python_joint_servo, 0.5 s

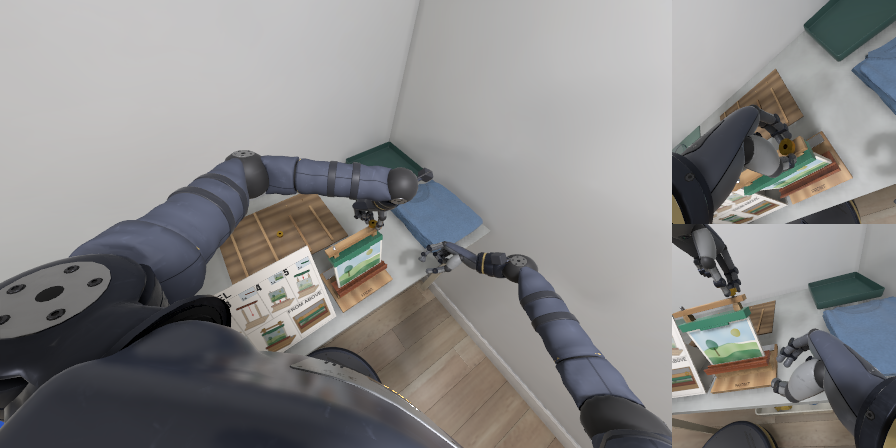R joints 28 33 -39 69 104 -60 -24, 499 -124 944, -44 62 -64, 82 58 0, 25, tips 16 27 124, 23 68 126, 7 67 125, -10 40 66, -22 39 60. L joints 69 20 -86 95 50 -103 126, 518 68 1042, -12 -18 -98, -57 -79 21, 23, tips 15 -28 125, 24 -66 125, 6 -66 126, -10 -40 66, -21 -39 60. Torso joints 885. Base. Head 22 55. Camera 117 27 1586, 53 22 -82, 38 -93 0
right.servo_j([0.484, 0.572, -0.689, 1.200, 1.819, -1.051, -0.418])
right.gripper.move(0.025)
right.move_thumb(0.016, 0.027, 0.124)
right.move_index(0.023, 0.068, 0.126)
right.move_middle(0.007, 0.067, 0.125)
right.move_ring(-0.010, 0.040, 0.066)
right.move_little(-0.022, 0.039, 0.060)
left.servo_j([1.201, 0.356, -1.503, 1.653, 0.875, -1.795, 2.206])
left.gripper.move(0.023)
left.move_thumb(0.015, -0.028, 0.125)
left.move_index(0.024, -0.066, 0.125)
left.move_middle(0.006, -0.066, 0.126)
left.move_ring(-0.010, -0.040, 0.066)
left.move_little(-0.021, -0.039, 0.060)
torso.move(0.885)
base.move(0.000, 0.000, 0.000)
head.move(0.385, 0.959)

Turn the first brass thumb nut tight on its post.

right.servo_j([0.485, 0.571, -0.688, 1.196, 1.820, -1.053, -0.420])
right.move_little(-0.021, 0.039, 0.060)
left.servo_j([1.245, 0.635, -1.630, 1.888, 0.734, -1.159, 1.511])
left.gripper.move(0.006)
left.move_thumb(0.016, -0.042, 0.121)
left.move_index(0.023, -0.059, 0.123)
left.move_middle(0.006, -0.057, 0.122)
left.move_ring(-0.010, -0.040, 0.060)
left.move_little(-0.020, -0.040, 0.054)
head.move(0.382, 0.960)
